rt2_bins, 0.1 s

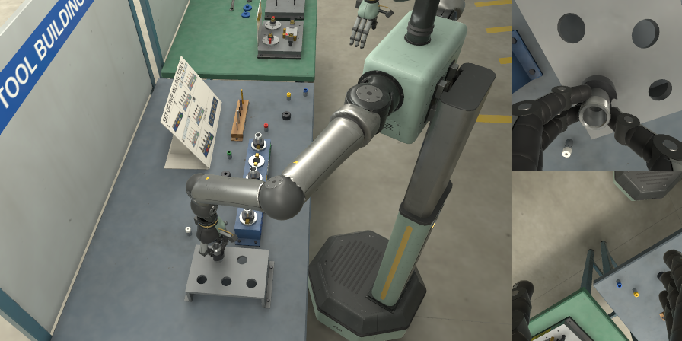R 373 -426 364, 0 0 -100, 0 100 0, 126, tips 0 -75 145, 23 74 147, 0 74 147, -23 74 147. L 355 596 141, 1 0 -100, -5 100 0, 17, tips 0 16 143, 23 -14 145, 0 -18 146, -23 -92 138. Base. Camera -229 1071 1346, 42 -51 -75, -81 -59 -5

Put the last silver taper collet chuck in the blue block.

0 128 128 128 128 128 128 0 128 128 128 128 128 128 128 128 128 128 128 128 129 126 146 128 128 128 251 128 126 127 128 129 127 128 130 127 128 128 128 128 128 128
